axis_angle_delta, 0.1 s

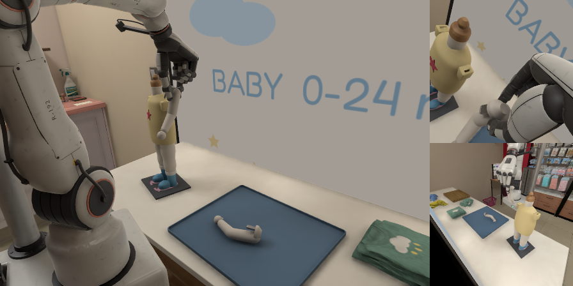R 428 301 428, -8 -3 -100, 86 50 -8, 14, tips 22 41 177, 21 90 178, 9 64 89, -14 61 80, -31 59 72. Base. Camera 40 -557 618, 49 79 -37, 84 -55 -6

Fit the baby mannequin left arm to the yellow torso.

position: 0.2 1.0 0.4; rotation: -0.32 -0.30 -0.90 7.4; gripper: 0.0; thumb: 0.0 1.1 -0.3; index: 0.1 -1.2 -0.3; middle: 0.0 0.0 0.0; ring: 0.0 0.0 0.0; little: 0.1 0.0 0.1
base: 0.0 0.0 0.0
